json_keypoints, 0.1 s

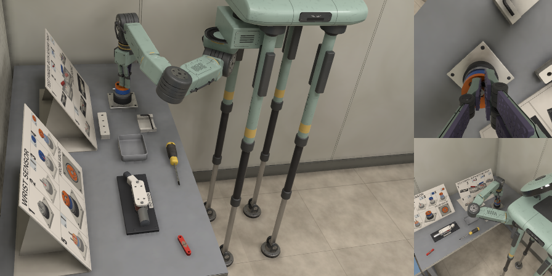R 563 -76 98, 0 0 -100, 67 74 0, 5. Base. Camera 815 1570 1075, -28 -76 -59, -96 27 11
{"arm": {"points": [562.9, -76.6, 218.3, 555.1, -85.4, 98.2, 571.6, -67.3, 98.4]}, "base": [0.0, 0.0, 0.000]}

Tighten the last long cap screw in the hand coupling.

{"arm": {"points": [563.7, -76.5, 218.2, 551.0, -90.9, 98.2, 577.6, -61.7, 98.3]}, "base": [-0.1, 0.1, 0.000]}
